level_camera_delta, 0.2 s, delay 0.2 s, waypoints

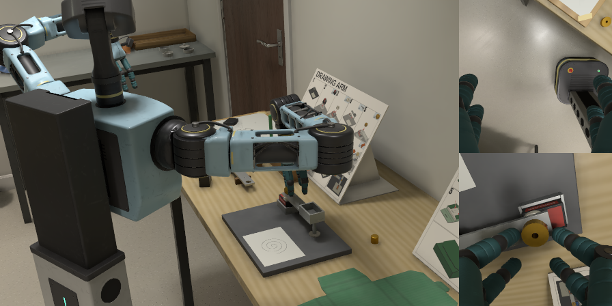R 120 743 1438, 8 100 0, -7 0 100, 31, tips 18 -23 131, 19 24 131, -19 23 131, -19 -24 131. L -400 540 1832, 0 100 0, 77 0 -64, 112, tips 19 66 131, 19 -66 131, -19 -66 131, -19 66 131. Base. Camera 830, -3 40 91, 100 8 0

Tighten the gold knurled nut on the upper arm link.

R491500515501384500499t500500500i500500500m500500500r500501500 L500500500500500500500 B500500500
